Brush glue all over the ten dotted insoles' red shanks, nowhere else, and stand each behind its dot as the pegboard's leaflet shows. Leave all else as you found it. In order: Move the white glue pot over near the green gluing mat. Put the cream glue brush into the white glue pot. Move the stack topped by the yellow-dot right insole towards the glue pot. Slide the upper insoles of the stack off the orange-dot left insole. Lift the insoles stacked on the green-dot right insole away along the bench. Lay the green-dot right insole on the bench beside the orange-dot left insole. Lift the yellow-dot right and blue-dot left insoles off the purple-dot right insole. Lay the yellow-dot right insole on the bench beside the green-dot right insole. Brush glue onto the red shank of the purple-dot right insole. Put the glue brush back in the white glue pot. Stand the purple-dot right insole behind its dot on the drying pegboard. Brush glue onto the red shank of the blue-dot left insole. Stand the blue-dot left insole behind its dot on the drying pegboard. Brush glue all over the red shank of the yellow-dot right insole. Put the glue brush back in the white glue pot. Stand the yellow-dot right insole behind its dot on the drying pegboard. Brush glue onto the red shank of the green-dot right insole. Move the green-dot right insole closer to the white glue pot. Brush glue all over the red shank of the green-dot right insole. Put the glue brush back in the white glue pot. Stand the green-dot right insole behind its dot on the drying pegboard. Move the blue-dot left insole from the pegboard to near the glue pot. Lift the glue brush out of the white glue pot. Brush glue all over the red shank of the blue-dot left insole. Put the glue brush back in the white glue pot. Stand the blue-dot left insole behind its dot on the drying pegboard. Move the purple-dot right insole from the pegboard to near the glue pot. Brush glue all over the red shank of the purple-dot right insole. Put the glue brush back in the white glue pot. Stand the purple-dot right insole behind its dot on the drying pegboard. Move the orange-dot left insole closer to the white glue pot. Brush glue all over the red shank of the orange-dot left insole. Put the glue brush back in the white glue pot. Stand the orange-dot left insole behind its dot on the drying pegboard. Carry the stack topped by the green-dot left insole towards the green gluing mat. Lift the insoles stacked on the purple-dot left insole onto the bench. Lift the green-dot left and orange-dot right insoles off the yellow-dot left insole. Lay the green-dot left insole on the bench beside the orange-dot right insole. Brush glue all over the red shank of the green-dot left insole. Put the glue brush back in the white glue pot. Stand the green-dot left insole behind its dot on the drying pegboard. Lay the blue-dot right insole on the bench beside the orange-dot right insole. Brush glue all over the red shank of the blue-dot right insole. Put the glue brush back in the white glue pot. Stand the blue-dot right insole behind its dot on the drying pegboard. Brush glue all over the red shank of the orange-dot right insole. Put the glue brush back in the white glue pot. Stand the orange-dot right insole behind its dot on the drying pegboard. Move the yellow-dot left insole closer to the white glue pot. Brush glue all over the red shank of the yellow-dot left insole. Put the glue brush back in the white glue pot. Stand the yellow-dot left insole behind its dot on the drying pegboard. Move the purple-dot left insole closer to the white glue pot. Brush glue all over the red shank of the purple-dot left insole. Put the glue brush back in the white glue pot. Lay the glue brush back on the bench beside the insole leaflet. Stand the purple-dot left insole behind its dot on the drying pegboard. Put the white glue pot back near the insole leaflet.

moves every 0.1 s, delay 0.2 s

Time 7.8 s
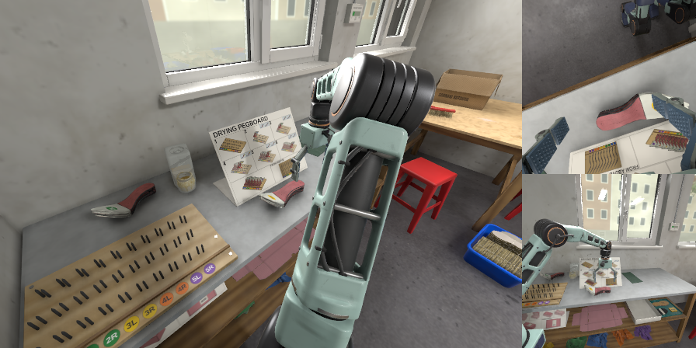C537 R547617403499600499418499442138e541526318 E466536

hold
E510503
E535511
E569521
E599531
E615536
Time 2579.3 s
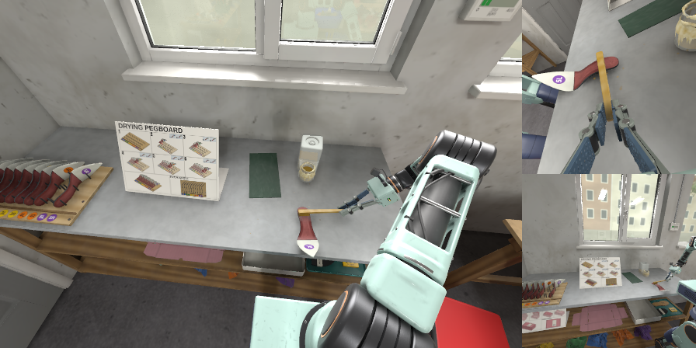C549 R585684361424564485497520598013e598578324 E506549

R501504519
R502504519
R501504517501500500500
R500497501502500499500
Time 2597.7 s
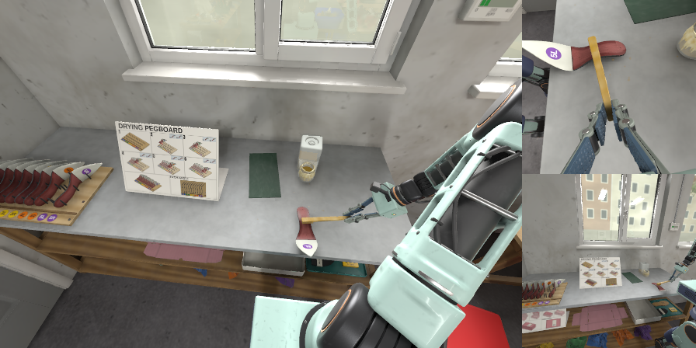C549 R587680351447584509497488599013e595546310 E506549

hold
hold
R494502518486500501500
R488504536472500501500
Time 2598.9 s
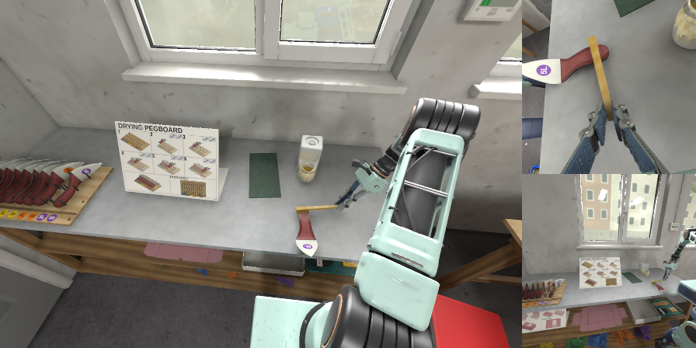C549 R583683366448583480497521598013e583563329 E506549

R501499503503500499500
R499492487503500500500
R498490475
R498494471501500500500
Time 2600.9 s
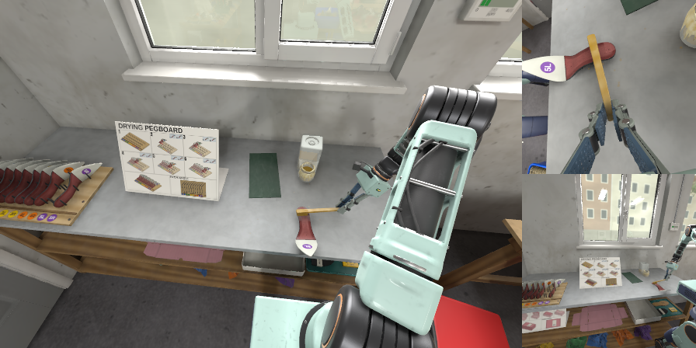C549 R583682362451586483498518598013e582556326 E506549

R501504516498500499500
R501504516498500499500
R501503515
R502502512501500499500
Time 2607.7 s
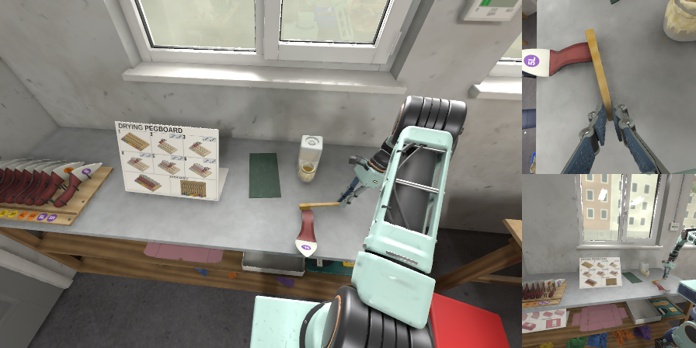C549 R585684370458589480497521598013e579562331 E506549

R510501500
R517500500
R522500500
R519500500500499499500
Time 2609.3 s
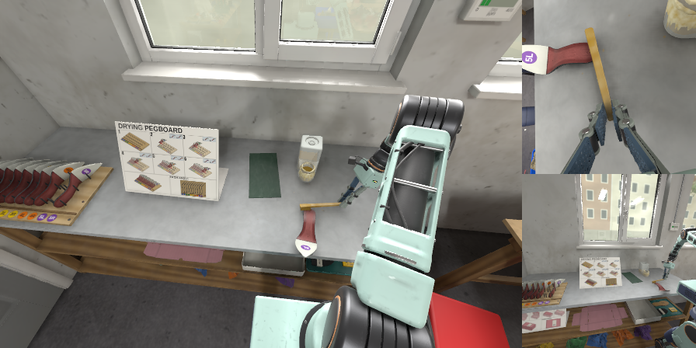C549 R588685370461590479497521598013e579563331 E506549

R490488461516500500500
R491496461525499501500
R494499467523499501500
R497499483511500501500
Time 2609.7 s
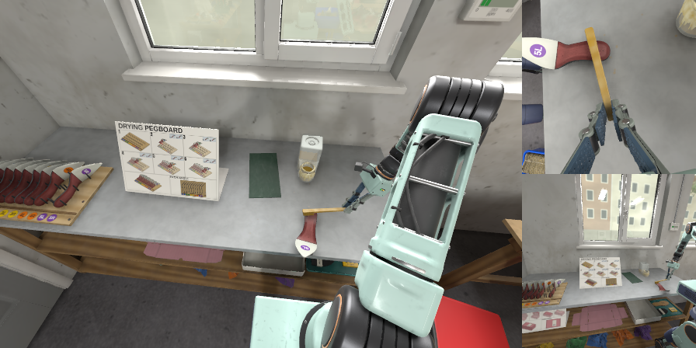C549 R588681359462592490497509600013e581548322 E506549

hold
hold
R500500500
hold
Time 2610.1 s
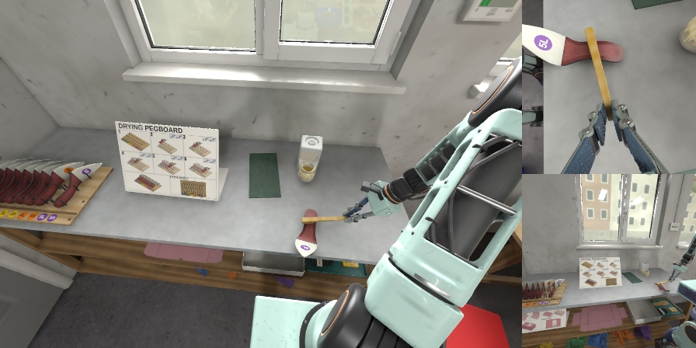C549 R587680351461591510497488599013e589539309 E506549

hold
hold
R500492499
R499484501
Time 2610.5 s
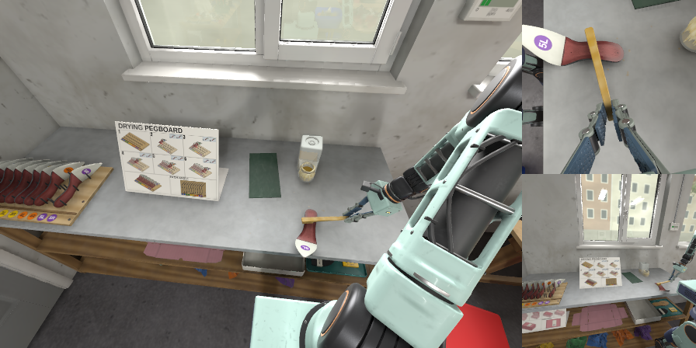C549 R587680351460591509497489599013e588539310 E506549

R496474511499502500500
R492469522498505500500
R489466530497507499500
R488467532497507500500
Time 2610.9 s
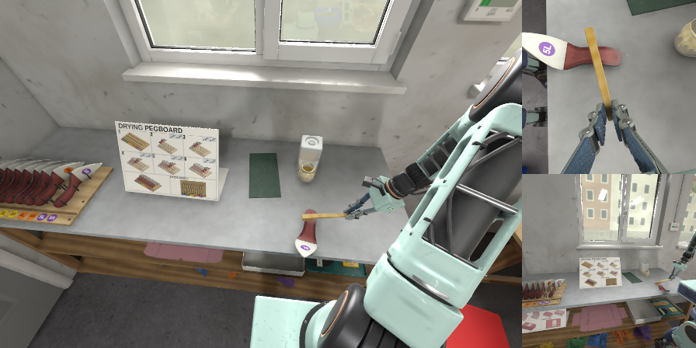C549 R586674353461591510499489599013e585535308 E506549

R488467533498507500500
R488468532498508500500
R487466533498508500500
R487467532497507500500
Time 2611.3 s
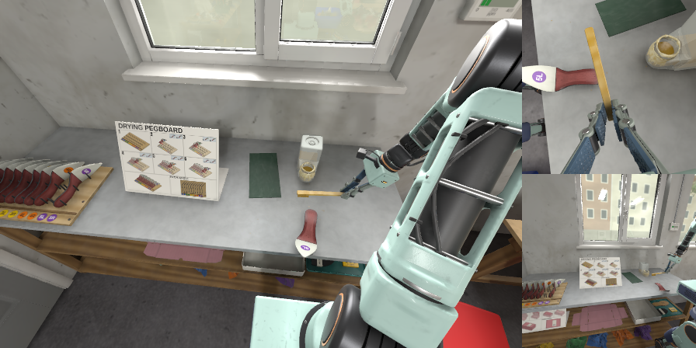C549 R581659366463592510509493599013e574530309 E506549

R488467532497507500500
R488467532498508500500
R489468532498508500500
R489470530498507500500
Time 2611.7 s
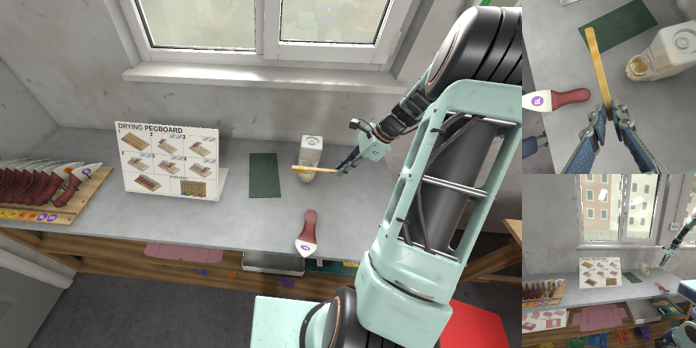C549 R575644380464593510520498598013e566528310 E506549

R491477523499505500500
R494486514500504500500
R498493507
hold
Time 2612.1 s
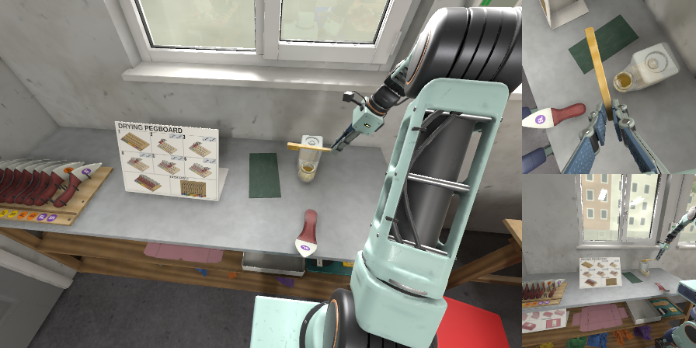C549 R570632392466593510530501595013e561528313 E506549

hold
R500500500
hold
hold
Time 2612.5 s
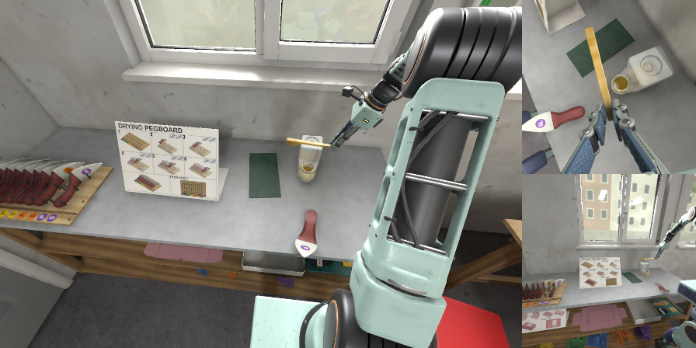C549 R570630394466593511532500595013e561528313 E506549

hold
hold
R499499502498500495500
R499499504496500490500
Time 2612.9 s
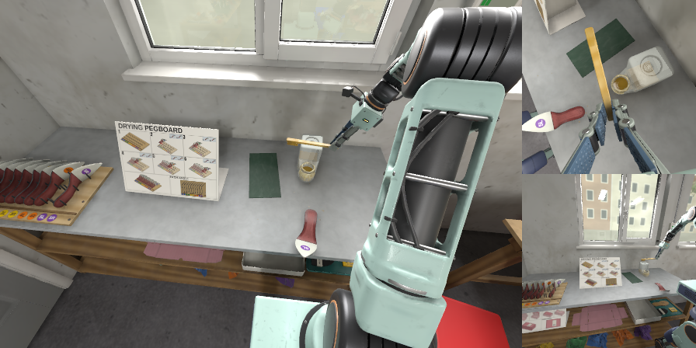C549 R570630394466593511532500595013e561528313 E506549

R498499506495500486500
R498499506494500484500
R497498507494500482500
R497498507494500482500
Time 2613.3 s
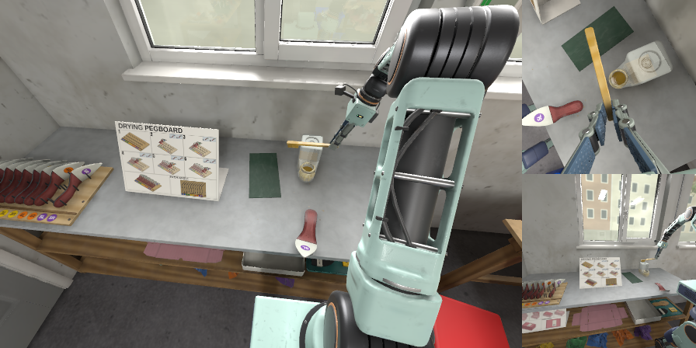C549 R569630396478597507532501595013e555529315 E506549

R497498507494500482500
R498498507494500482500
R497498507494500482500
R497498507494501483500
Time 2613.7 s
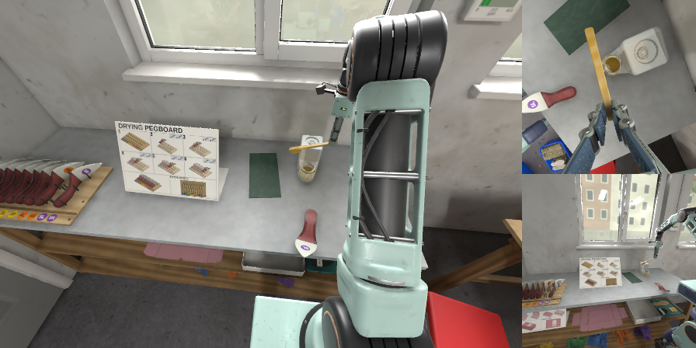C549 R568629399505600498532500595013e543532319 E506549

R497498507494501482500
R498498507494500482500
R497498507493500482500
R497498506494500483500
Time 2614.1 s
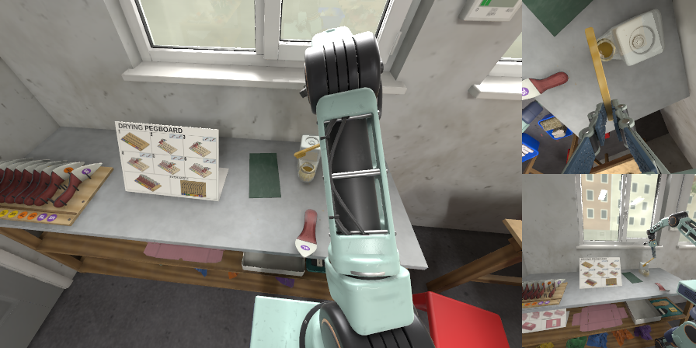C549 R567628402531594489533500594013e531540325 E506549

R497498506494500483500
R497498507494500483500
R497502507494500484500
R497507506495500486500
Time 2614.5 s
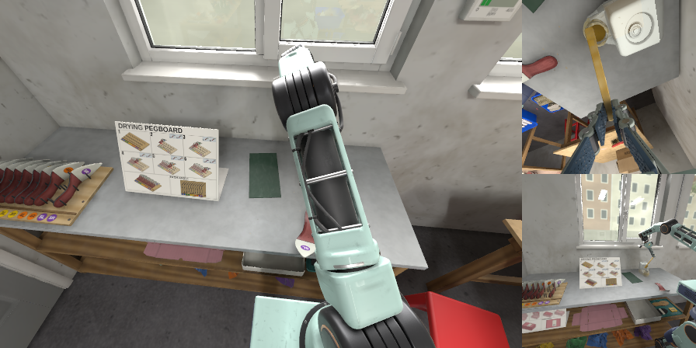C549 R566627405555581481533500595013e522553332 E506549

R497515503497500491500
R497523502499500498500
R499525501501500502500
R501525500502500505500
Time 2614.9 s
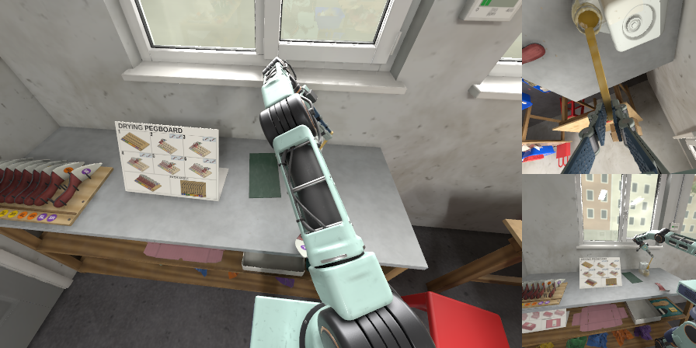C549 R564630407570567476533500595013e518569337 E506549

R502523499502500506500
R504521499503500507500
R505519499503499508500
R506515498503499508500
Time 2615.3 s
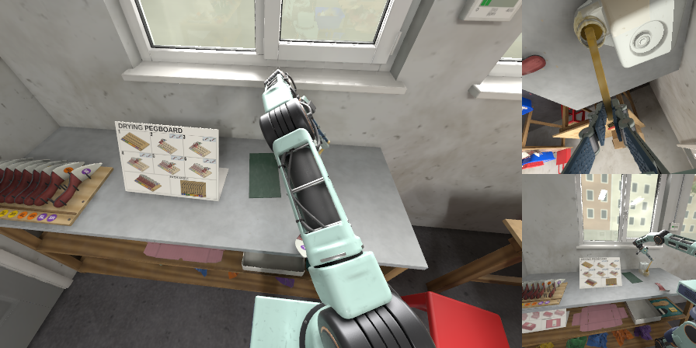C549 R564641407566571477533500594013e519570338 E506549

R507511498503500507500
R509510497503500507500
R510509497502500508500
R509509497502500508500
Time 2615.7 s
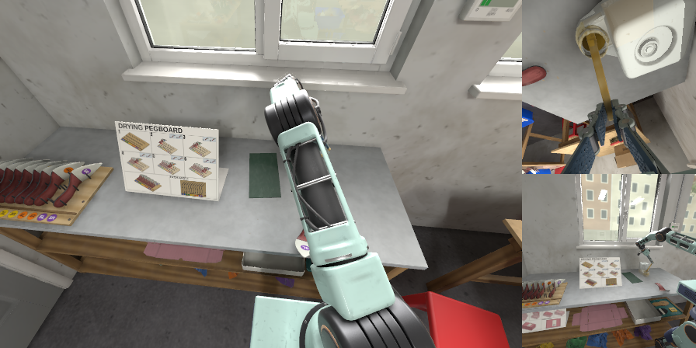C549 R567648406558579480533500595013e521565336 E506549

R508508498503500507500
R506506497503500505500
R503503498501500503500
R500501500500500501527
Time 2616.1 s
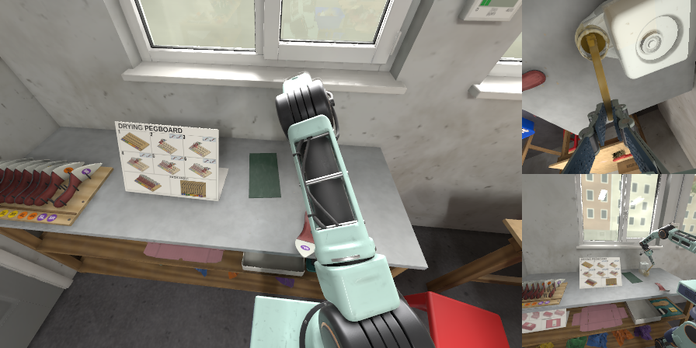C549 R571652405549586483533500594013e526560335 E506549

R500500501
hold
hold
hold
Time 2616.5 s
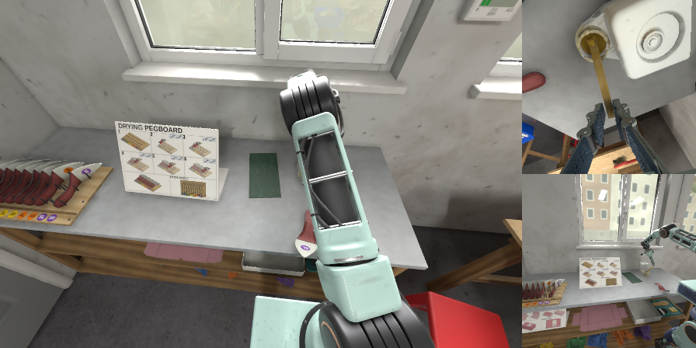C549 R572653405547587484533500594023e527558335 E506549

hold
hold
hold
hold
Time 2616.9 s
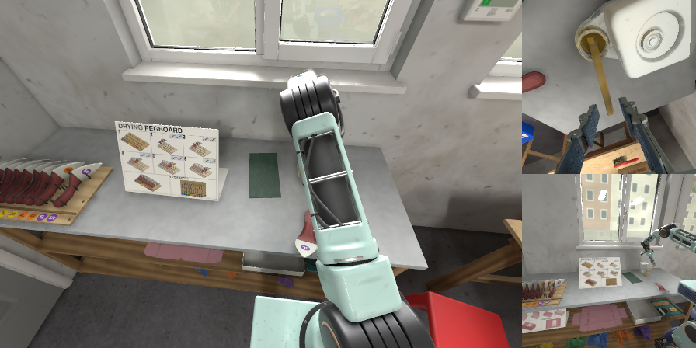C549 R572652405547587484533500594040e527558335 E506549

hold
R499499500
R496493501
R493486502
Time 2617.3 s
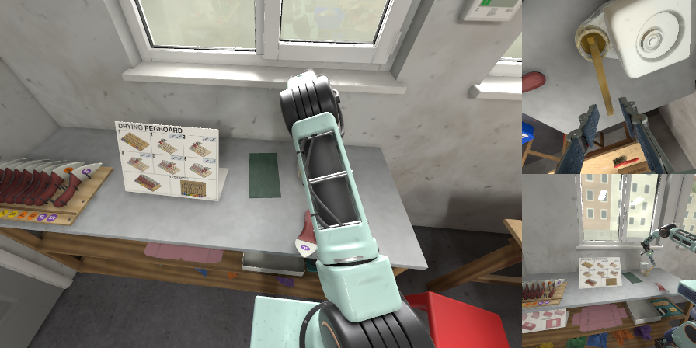C549 R572652405547587484533500594040e527558335 E506549

R491482503
R491483503
R494490502
hold
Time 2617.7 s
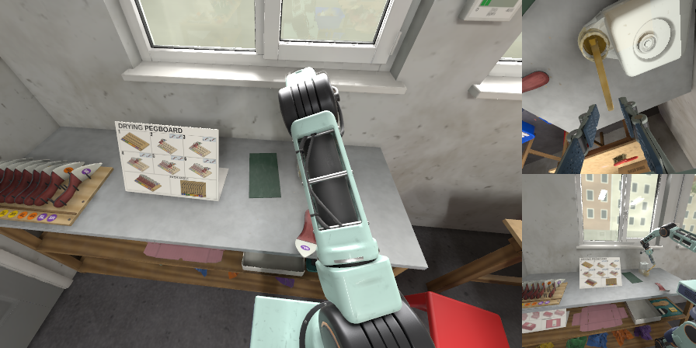C549 R569647405547587484533500594040e526556334 E506549

hold
hold
hold
hold
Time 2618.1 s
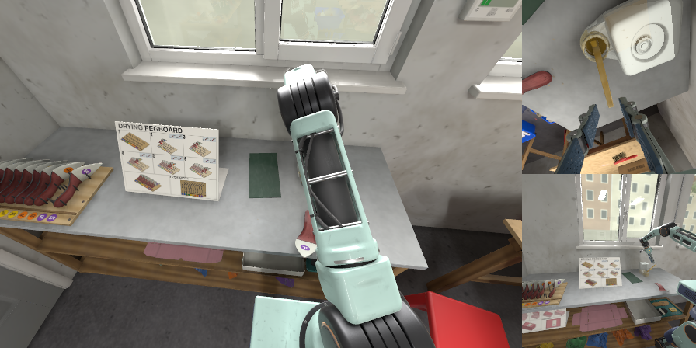C549 R568645406547587484533500594040e526556334 E506549

hold
hold
hold
hold
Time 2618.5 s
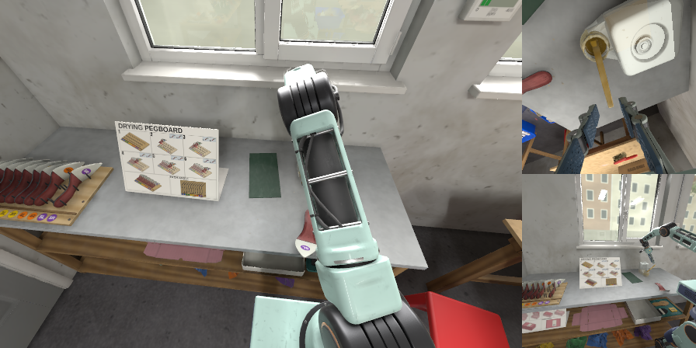C549 R568645406547587484533500594040e526556334 E506549

hold
R500495500
R500490500
R500488500
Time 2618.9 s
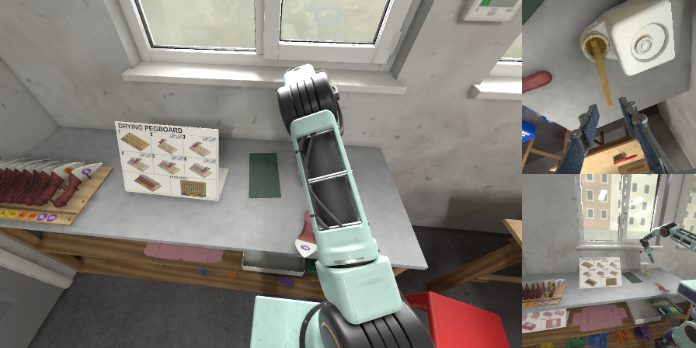C549 R568645406547587484533500594040e526556334 E506549

R500490500
R500493501
hold
hold
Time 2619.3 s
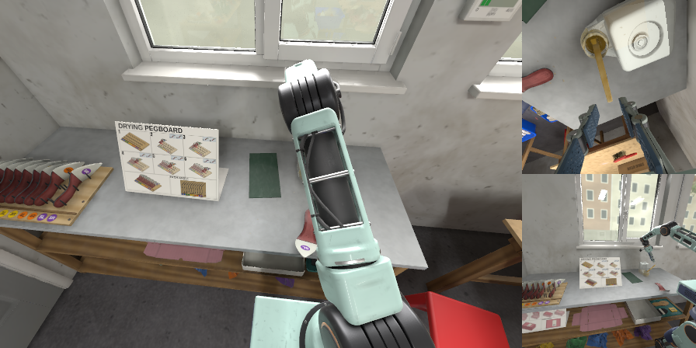C549 R568640406547587484533500594040e526554333 E506549

hold
B500497500
B500491500
B500483500
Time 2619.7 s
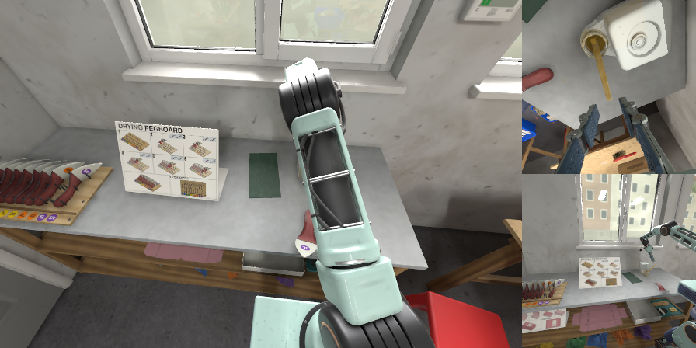C549 R568640406547587484533500594040e526554333 E506549

B499477500
B499473500
B499474500
B499479500
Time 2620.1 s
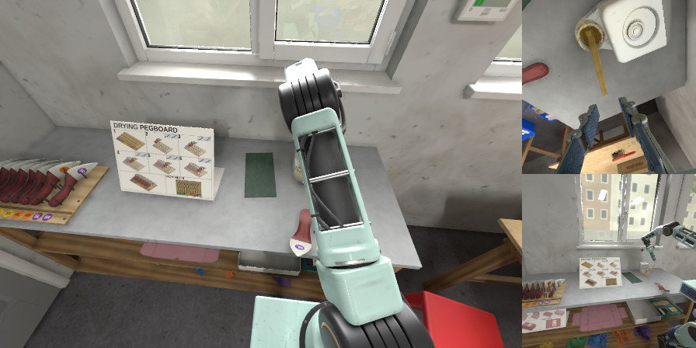C549 R568640406547587484533500594040e526554333 E506549

B500486500
hold
hold
hold
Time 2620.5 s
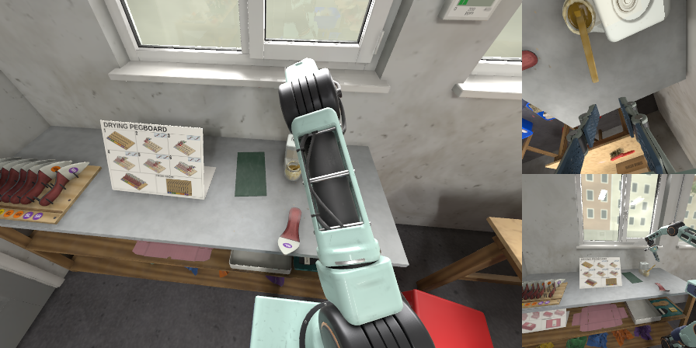C549 R568640406546587484533500594040e526554333 E506549

hold
hold
hold
R501500500500500501500
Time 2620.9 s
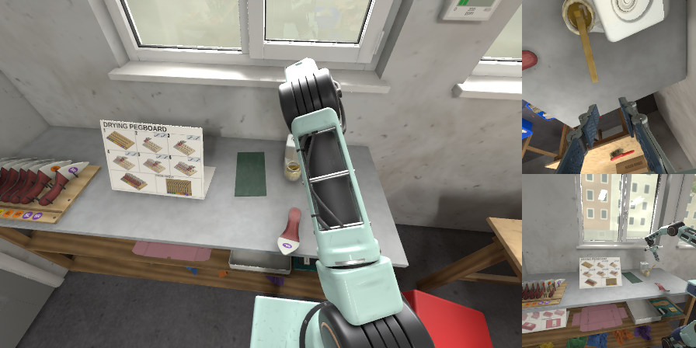C549 R568640406547587484533500594040e526554333 E506549

R504502499502500504500
R508505498503500509506
R514508497506500518500
R517511497508499525500
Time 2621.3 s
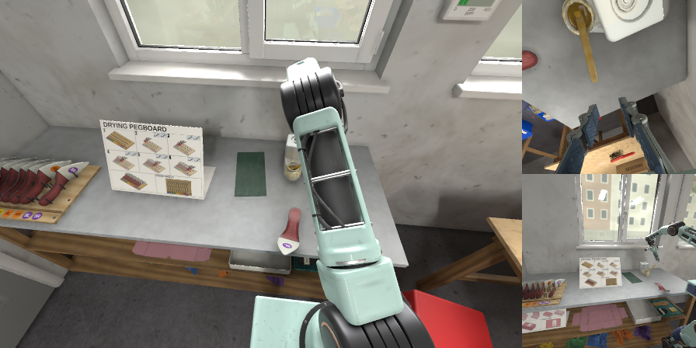C549 R568640406545588484533500595040e527553333 E506549

R517512495510499529500
R514513496510500530500
R511512497510500530500
R509512497511499530500
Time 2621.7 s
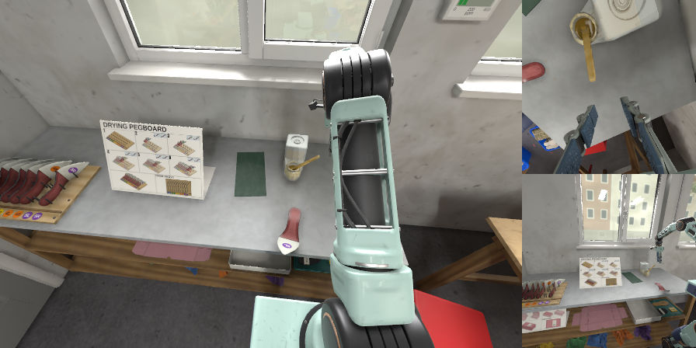C549 R575645404513599495532501595046e544544329 E506549

R507512496511499531500
R505512496511500531500
R502512498511500530500
R500512498511500530500
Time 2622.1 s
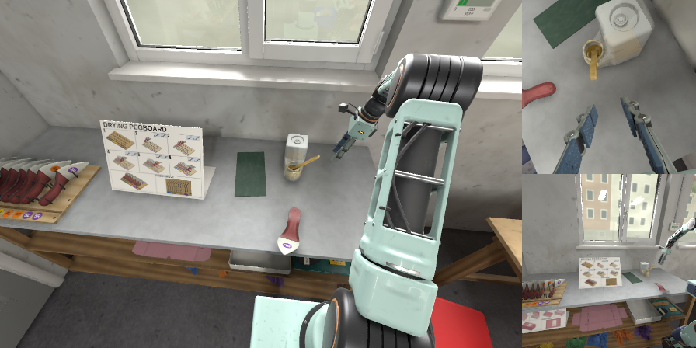C549 R578650403468594509531501595046e570544325 E506549

R498512497511500530500
R497512497511500531500
R494511497511500531500
R492511497511500530500
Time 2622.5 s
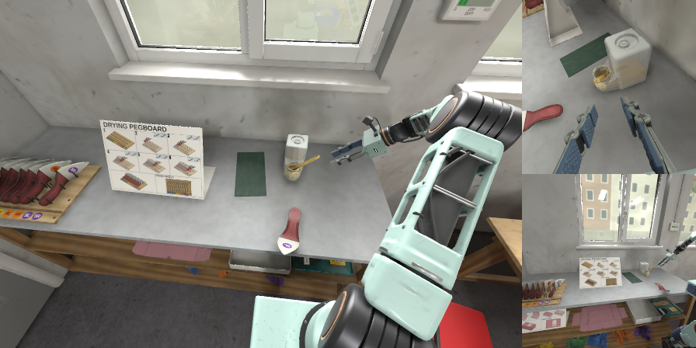C549 R579655402431569522531501595046e593559321 E506549

R489511497511500529500
R488510498510500527500
R489508499508500521500
R491506499505500514500
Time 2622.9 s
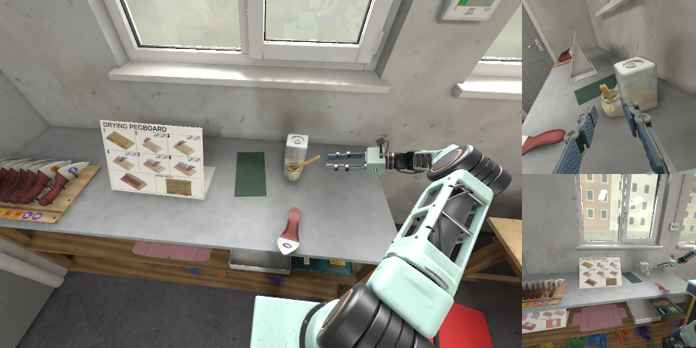C549 R575659401408527529531500595046e606587319 E506549

R495503499502500507500
hold
hold
hold
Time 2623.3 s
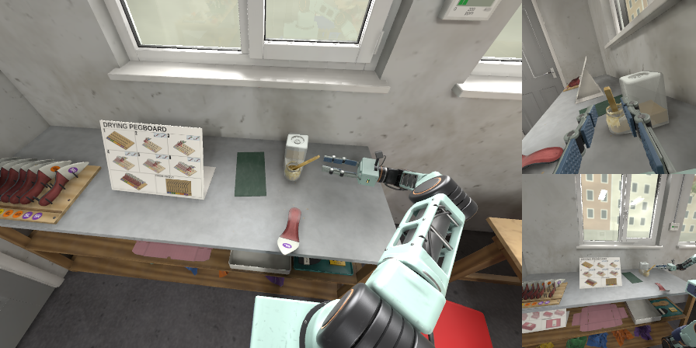C549 R572662401405504531531499595046e606605318 E506549

hold
hold
R499500500
R498500500
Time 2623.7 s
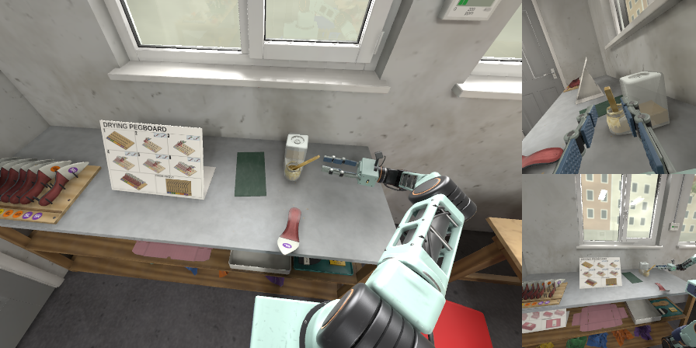C549 R572662401405503531531499595046e606605318 E506549

hold
hold
hold
R499501501498503501490
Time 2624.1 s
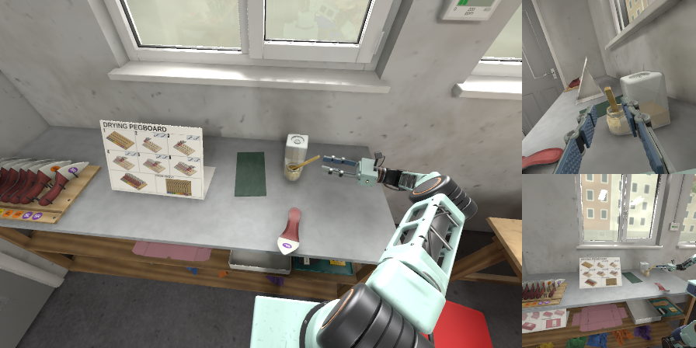C549 R571662400405503531531499595046e606605318 E506549

R496501503496505502500
R491501504496505502500
R486501506497504501500
R483501508
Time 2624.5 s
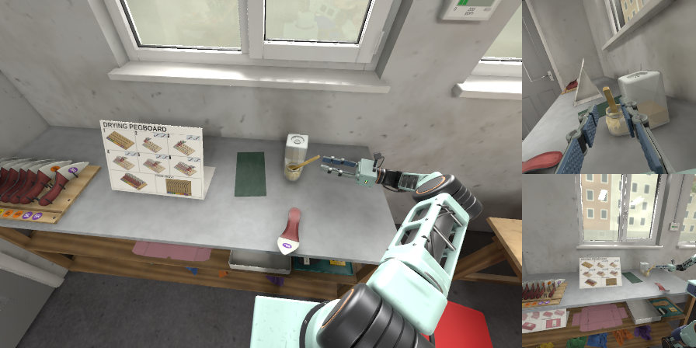C549 R570662401406503534534503594036e607602317 E506549

R483501508
R485501507500500500500
R489500504
R494500502
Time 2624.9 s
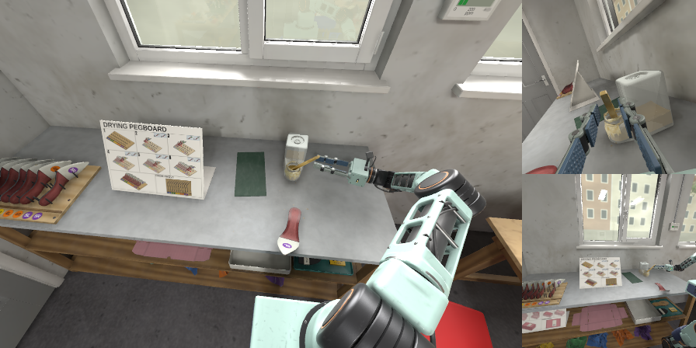C549 R563663404407503537537506593036e606599318 E506549

R498500501
hold
R500500500500500500474
hold
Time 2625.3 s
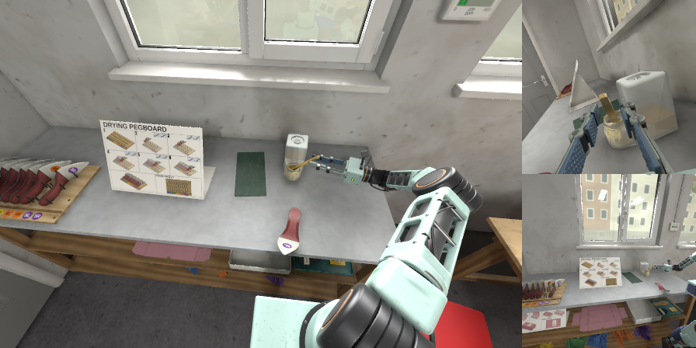C549 R560663405407503537537506593036e606599319 E506549

hold
hold
hold
hold
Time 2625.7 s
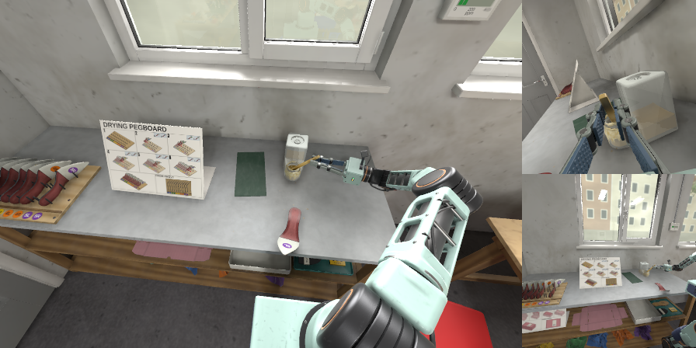C549 R560663405407503537537506593014e605599319 E506549

R500500500500500500496
R500500500500500500504
hold
hold
